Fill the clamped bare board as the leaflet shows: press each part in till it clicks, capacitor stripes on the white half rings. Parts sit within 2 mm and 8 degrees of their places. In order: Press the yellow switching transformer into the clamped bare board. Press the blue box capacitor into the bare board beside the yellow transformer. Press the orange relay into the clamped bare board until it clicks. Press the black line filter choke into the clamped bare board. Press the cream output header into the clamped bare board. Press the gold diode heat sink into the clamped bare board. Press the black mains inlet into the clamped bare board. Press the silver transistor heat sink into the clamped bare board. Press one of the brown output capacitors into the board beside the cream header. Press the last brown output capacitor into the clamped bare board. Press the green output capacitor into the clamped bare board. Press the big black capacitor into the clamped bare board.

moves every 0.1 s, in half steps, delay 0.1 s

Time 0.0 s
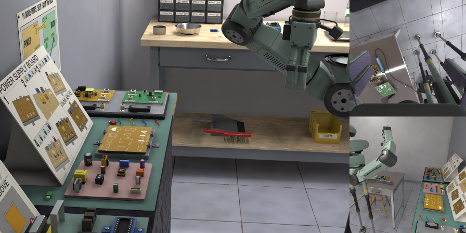C521 R578594548500600500535500594120e551576623

hold
B504499503
B514498509
B528496519
B541494528
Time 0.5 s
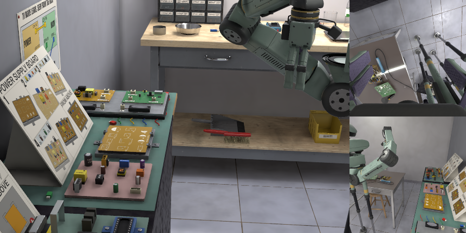C521 R575594548500600500532500595120e546576622

B552492535
B559491540
B562491542
B562491542
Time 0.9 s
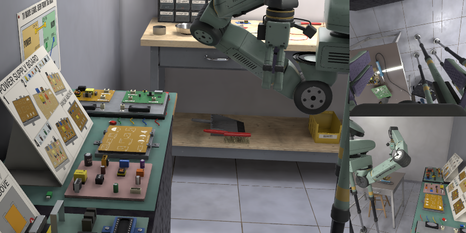C521 R558594547500600500521500598120e521576618

B558491539
B552492535
B542494528
B529496520
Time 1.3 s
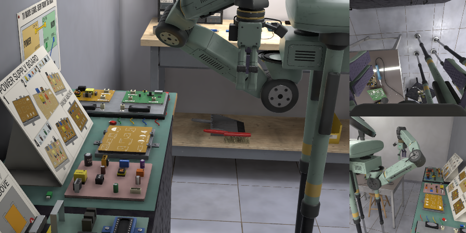C521 R543594545500600500511500599120e500576612

B515498511
hold
hold
hold
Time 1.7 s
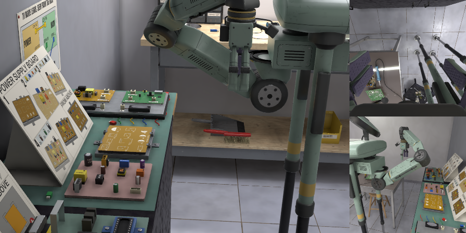C521 R541594544500600500509500600120e496576610

hold
hold
hold
R498500499
R488500501
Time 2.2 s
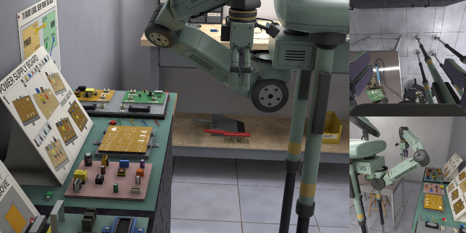C521 R541594544500600500509500600120e496576610

R473500501
R448502503e496504529
R426506503500500500460e498502543
R408510504500500500460e497504549
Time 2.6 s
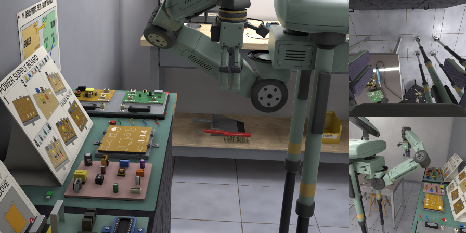C521 R531595545500600500509500600119e495577616

R402514503500500500460e496508542
R397518503500500500460e494512537
R395522504500498500460e492518532
R396524505499498502460e491520524
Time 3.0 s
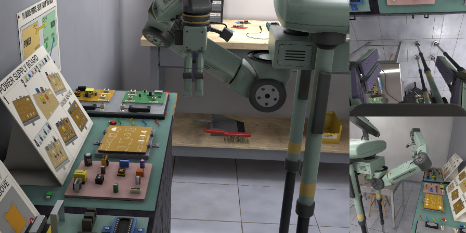C521 R510598546501600500508500600090e493580624

R399528504501500503460e491522520
R400532502501500503460e492520514
R403536501499500502461e501504518
R402540503e499506517
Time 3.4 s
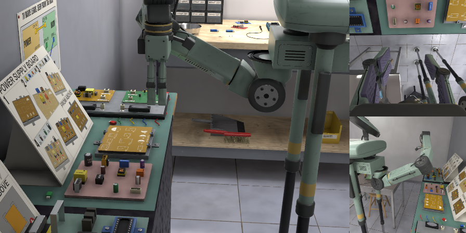C521 R489605546501600500508500600053e492584627

R403542504499498502500e492518507
R406548503
R409552502
R410558500
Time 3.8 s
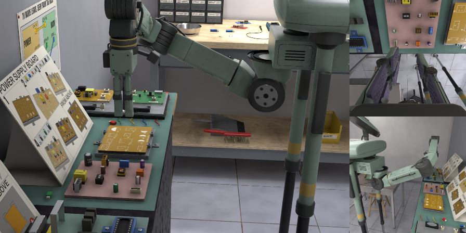C521 R468615547501600500507500600032e490589627

R419562500
R423570500e495516497
R427574502e496512498
R437580502
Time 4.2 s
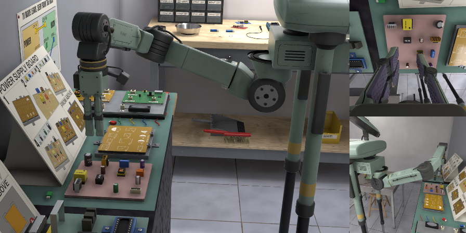C521 R454627547501600500507500600032e488593626

R447588500499498502500
R463584499
R478572499
R492550498
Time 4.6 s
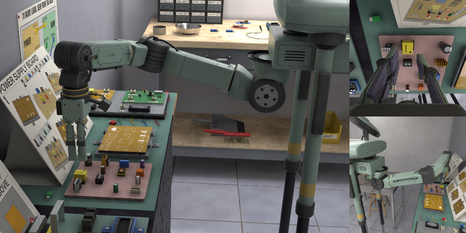C521 R443646548501600500506500600032e485602626

R498530499
R500514500
R500506500
hold
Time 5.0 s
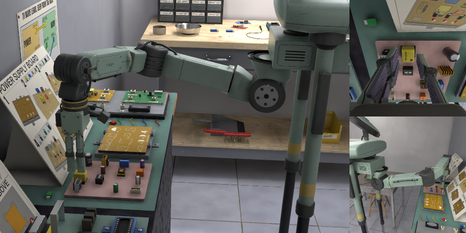C521 R443650548500600500506500600032e485604626

hold
R503506499
R504516500
R504526502
R500530500
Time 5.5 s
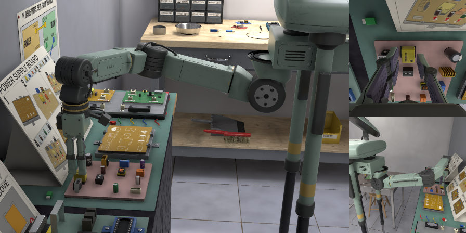C521 R443653548500600500506500600032e484606627

R500524500
R500516500
R500508500
R500506500500500500483
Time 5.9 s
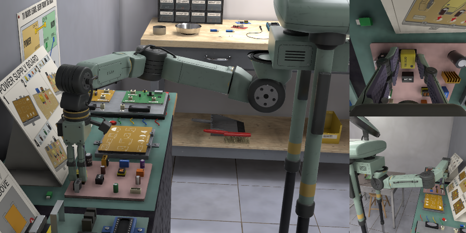C521 R443657548500600500506500600032e484607628

hold
hold
hold
hold
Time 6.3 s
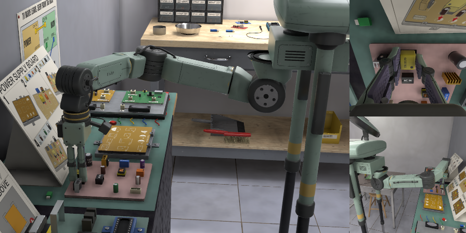C521 R443658548500600500506500600025e484608628

hold
R500498500
R500486500
R501470503
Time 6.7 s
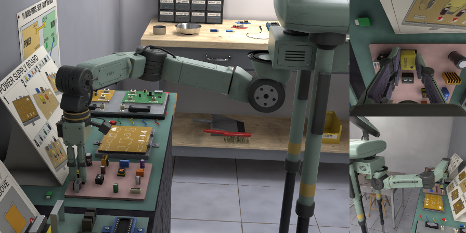C521 R443657548500600500506500600025e484607628

R507452514500504500500
R514442531500514500500
R527454561500540500500
R537476587500566500500
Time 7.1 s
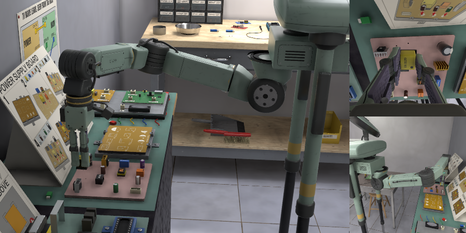C521 R446646554499600500520500598025e487601634

R541490602501584498500
R544494606501594498500
R545498604501596498500
R544500601499594497500
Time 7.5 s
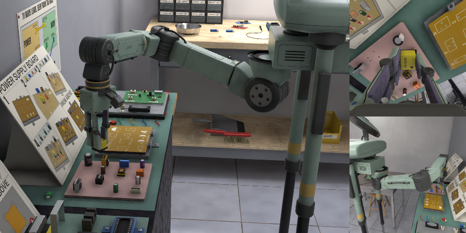C521 R455645576499600500575501566025e496597656

R545504604499594497500
R544508601501590498500
R540512591501576498500
R533516577501558498500
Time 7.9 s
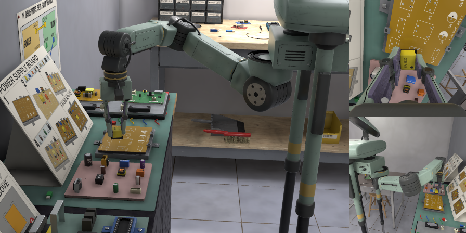C521 R464646597499600500600501509025e510594675

R522518552501534498500
R512516527501514498500
R504510511
hold
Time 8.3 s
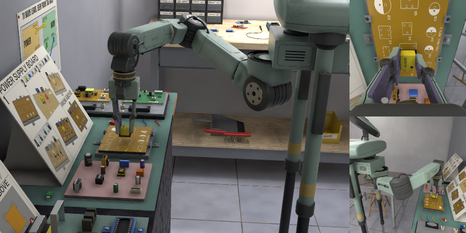C521 R467650604500600500600500494025e515594681

hold
hold
R499504502
R501508503
R501510503
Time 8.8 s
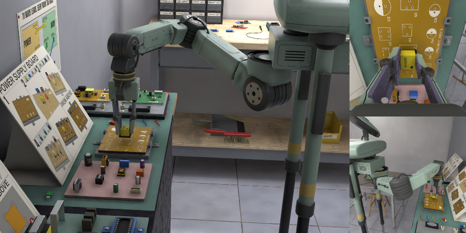C521 R467650605500600500600500494025e516595681

R502512501
R500512500
R500512500
R500512500
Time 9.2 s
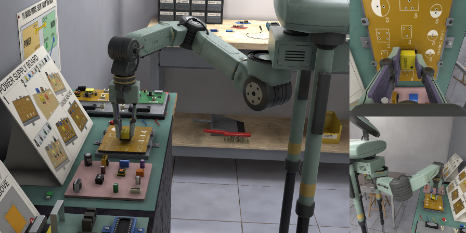C521 R468653605500600500600500494025e515596681

R500512500
R500512500
R500514500
hold
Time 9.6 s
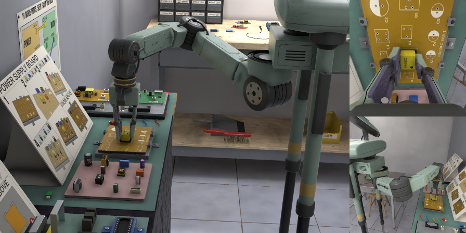C521 R468654605500600500600500494025e515597682

hold
R500504500
R500496500
R500494500
hold
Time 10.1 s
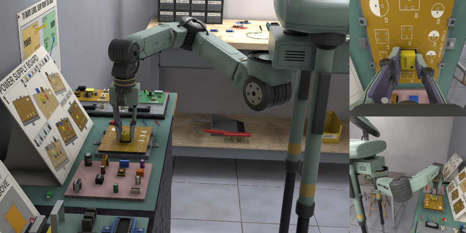C521 R468654605500600500600500494025e516596682

hold
R500498500500500500500
hold
hold
hold
R500500500
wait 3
R500500500500500500510
R500500500500500500509
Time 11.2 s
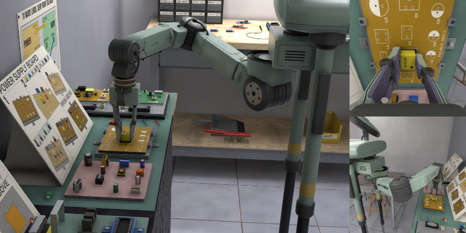C521 R468654605500600500600500494025e516597682

hold
hold
R500496500
R500484500
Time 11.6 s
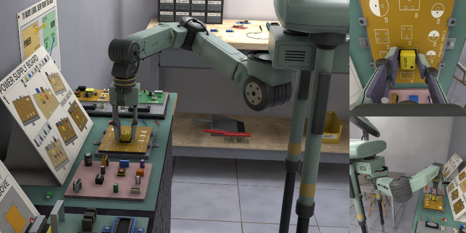C521 R468654605500600500600500494034e516596682

R501470494500496500489
R503462475500478500500
R504464453501454498500
R504476438500430500500
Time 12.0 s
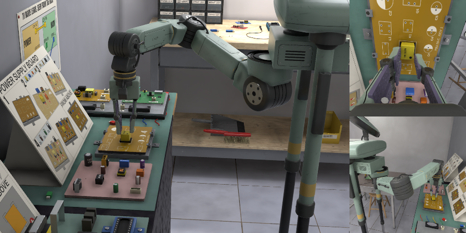C521 R468647600500600500600500510023e513594678

R503488431500412500500
R504498429500404500500
R504502429500406500500
R504508429500406500500
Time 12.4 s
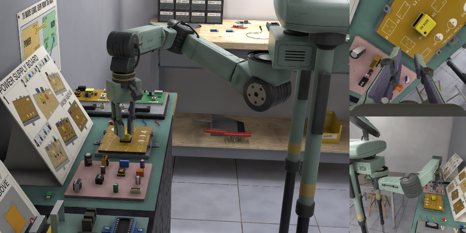C521 R469645585500600500572500569023e502598668

R506512430500404500500
R503520435500412500500
R504526443500424500500
R502528461499450502500
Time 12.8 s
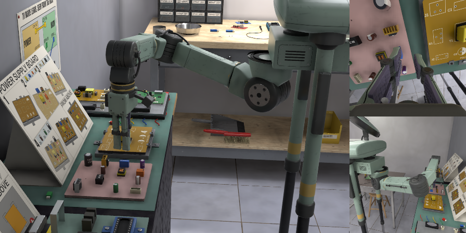C521 R470649572500600501517499599023e494604657

R502522481497478501500
R501512494
R500504500
R500500500500500500500
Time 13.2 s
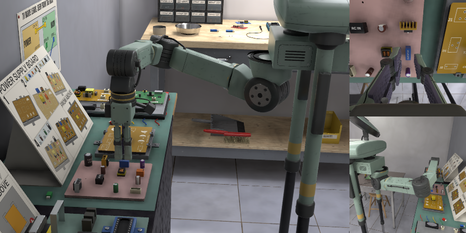C521 R470652569500600500506500600023e493606656

hold
R500502500
R499508502
R499514502
R499522502
R500526500
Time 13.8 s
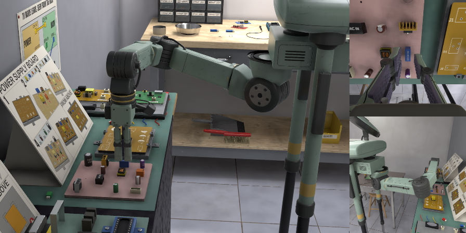C521 R470654569500600500507500600023e493607656

R500522500
R500514500
R499508502
R500504500500500500477
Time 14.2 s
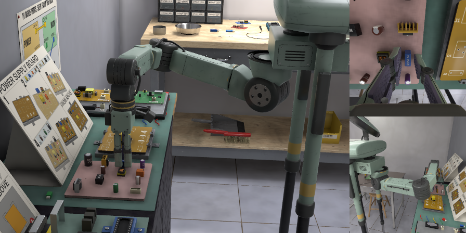C521 R470658569500600500507500600023e492609656

hold
hold
hold
hold
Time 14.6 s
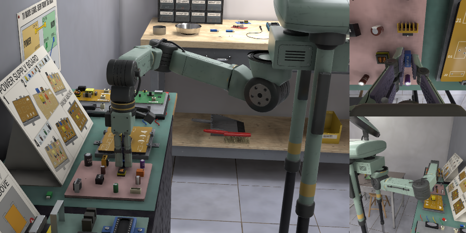C521 R470659569500600500507500600011e492609656

hold
R497498501
R499486502
R497472505500508500500
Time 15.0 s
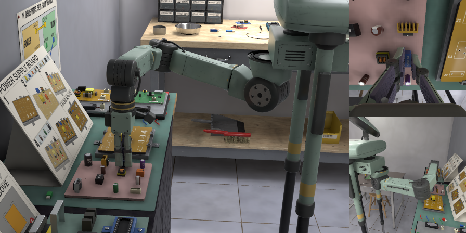C521 R470658569500600500506500600010e492609656

R492456523500530500500
R483448541500554500500
R476450557500576500500
R474460567501590498500
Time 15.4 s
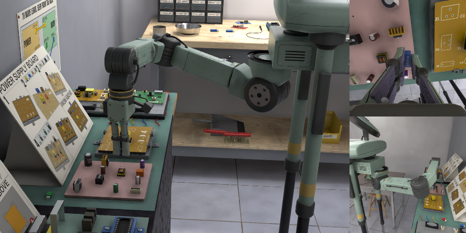C521 R467649575500600500534500594010e497602661

R470470574501596498500
R469480576502594501500
R468492580502596501500
R469504576500594500500
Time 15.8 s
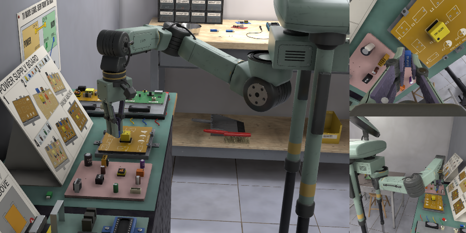C521 R461643591500600500586500551010e505596670

R473522564500584500500
R478536552502568501500
R488536532502542501500
R497526512500516500500
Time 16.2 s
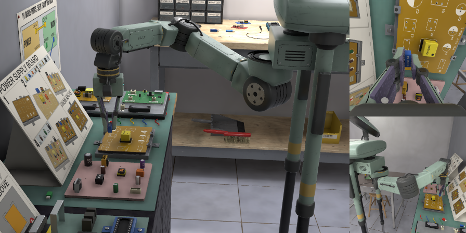C521 R456648604500600500600500497010e510596676

R499514502
hold
hold
hold
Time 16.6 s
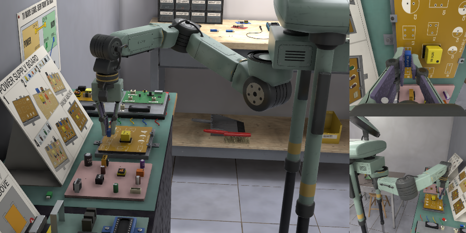C521 R455651604500600500600500494010e510597676

R501504498
R501508498
R501510498500502500500
R500512500
R500512500
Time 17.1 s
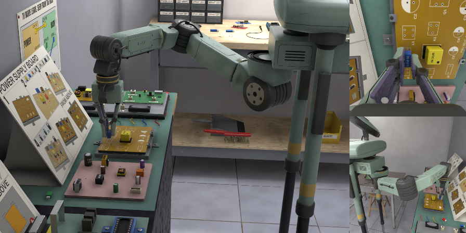C521 R456653604500600500600500493010e509598676

R500512500
R500512500
R500514500
R500512500
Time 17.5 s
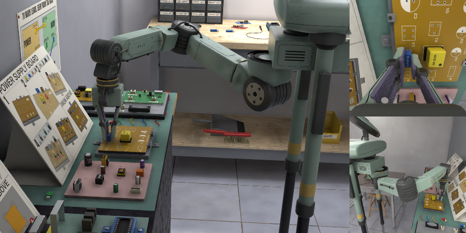C521 R456655604500600500600500493010e509599677

R500516500
hold
hold
R500506500
R500500500
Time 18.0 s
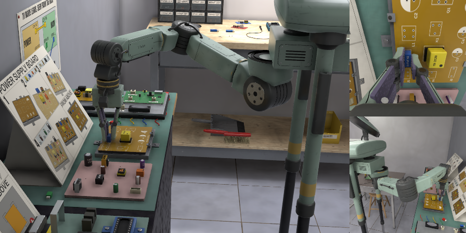C521 R456655604500600500600500493010e509599677

R500498500
hold
hold
R500498500500500500510
R500498500500500500509
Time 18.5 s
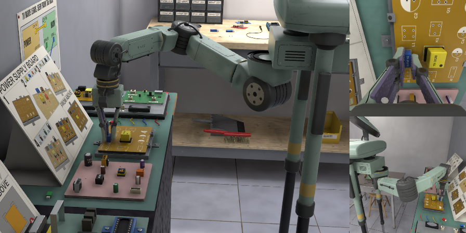C521 R456655604500600500600500493010e509599677

hold
hold
R500494500
R500482500
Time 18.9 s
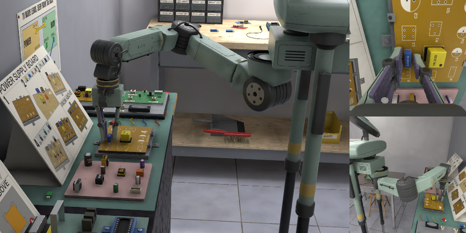C521 R455655604500600500600500493019e509599677

R504468491500496500509
R513458475500488500500
R526460453500468500500
R538474432500440500500
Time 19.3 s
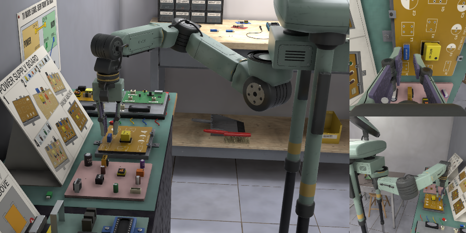C521 R457648601500600500600500500026e508595674

R544490419500420500500
R545498415500412500500
R548500414500410500500
R548504414500408500500
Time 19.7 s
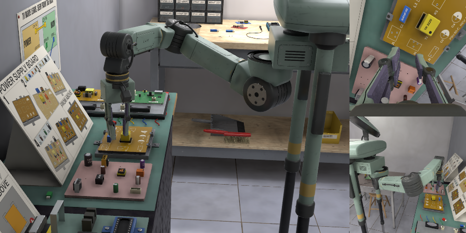C521 R467645584499600500584500555028e500597665

R545508415501410498500
R546514413499408497500
R543520421498418499500
R538526432498436499500
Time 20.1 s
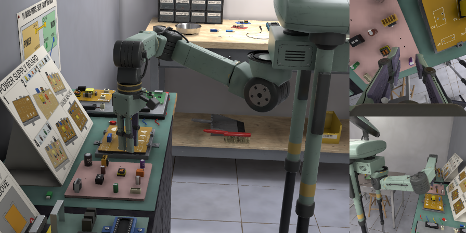C521 R477648566500600500532500595028e492602652

R526526453500460500500
R514524474500480500500
R506516492
R501506498
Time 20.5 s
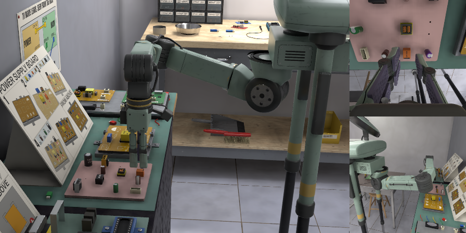C521 R482653557500600501506499600028e489604646

hold
R500500500
hold
R500504500
R500510500
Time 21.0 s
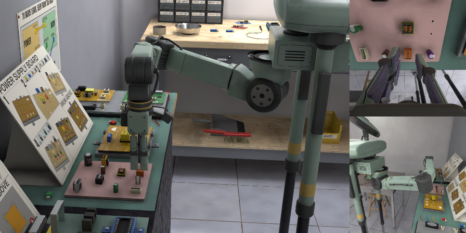C521 R482653557500600500507500600028e489604646

R500518500
R499524502
R500522500
R500516500
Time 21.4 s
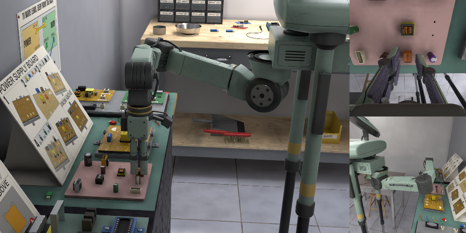C521 R482658557500600500507500600028e489607646

R500510500
R500506500
R500504500500500500480
hold
